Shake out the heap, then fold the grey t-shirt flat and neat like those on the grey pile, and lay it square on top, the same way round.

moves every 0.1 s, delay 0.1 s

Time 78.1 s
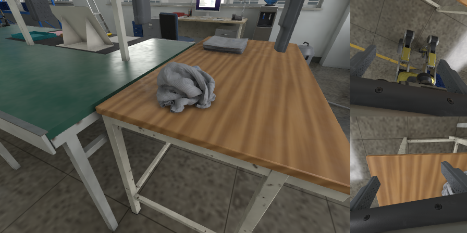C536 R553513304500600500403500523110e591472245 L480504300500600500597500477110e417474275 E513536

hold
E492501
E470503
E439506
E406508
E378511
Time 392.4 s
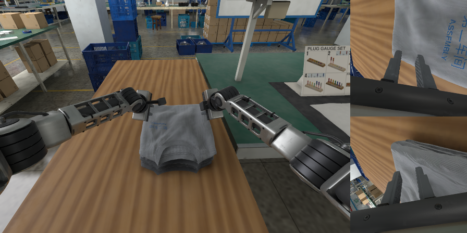C539 R533606400480570569520572433026e572564296 L476606398515569571486572432026e431554299 E500538

R500505500 L500505500
R500507500 L500507500
R500506500 L500506500
R500505500 L500505500
R500506500 L500506499
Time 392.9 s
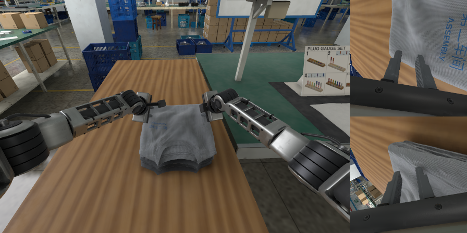C539 R533608400480570569520572433026e571565296 L476608398515569571486572432026e431555299 E500538

R500506500 L500506499
R499506500 L500506500499500501500
R499506500 L500506500
R500506500 L500506500
R500506500 L500506500
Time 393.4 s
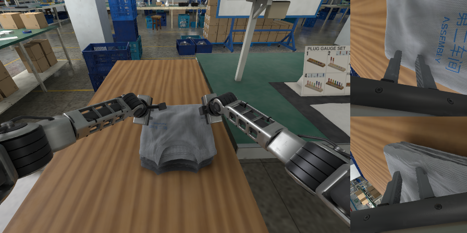C539 R532612400480570569520572433026e570566296 L476612398515570570485572432026e433556299 E500538

R500506500 L500505500
R500506500 L500506500
R500506500 L500506500
R500506500 L500506500
R500506500 L500506500
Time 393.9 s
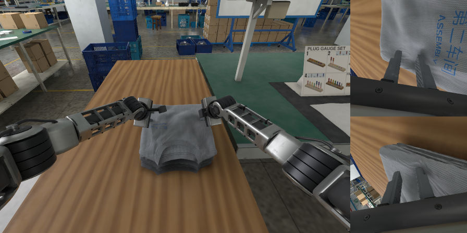C539 R533615400480570569520572433026e568567295 L476615398515570570485572432026e434558298 E500538

R500506500 L500506500
R500506500 L500506500
R500506500 L500506500
hold
hold
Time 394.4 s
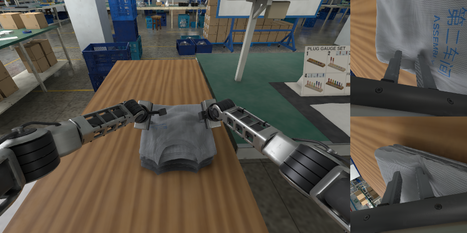C539 R532618400480570569520572433026e567567295 L476617398515570570485572432025e436559298 E500538

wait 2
R500499500 L500499500
R500495500501501501500 L500495500
R501489499 L500489499
R501482498500500500500 L500481498
R501476496 L499476496
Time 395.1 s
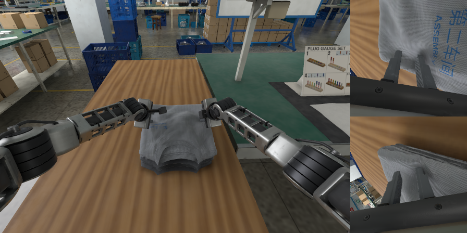C539 R533614400480569570518572434026e569568295 L476614398515570570485572432026e434558298 E500538

R502474492 L498475492e481487500
R503475488 L497476489e478487498
R504478486 L497478487e479488497
R504480486 L496480485e479492495
R505482485 L496482484500501500500e479494493
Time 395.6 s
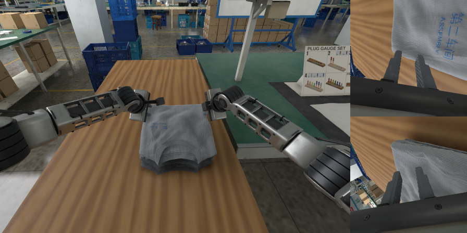C539 R534600394480569570519572434026e580567292 L474601392514570570485572432026e422551297 E500538

R505484484 L496483484e481493494
R506485483500499500500 L496484483
R507485482 L495485482
R507485481 L494486481500501499500
R507486480 L494486480
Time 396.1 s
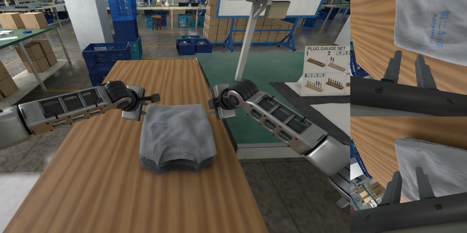C539 R538592384480569570519572434026e590567288 L472592382516569570485572432026e412548293 E500538

R507487479500499500500 L494486479
R508487479 L494486479
R509488478500499500500 L493488478500501500500
R509490477 L492490476
R509491476 L492491475
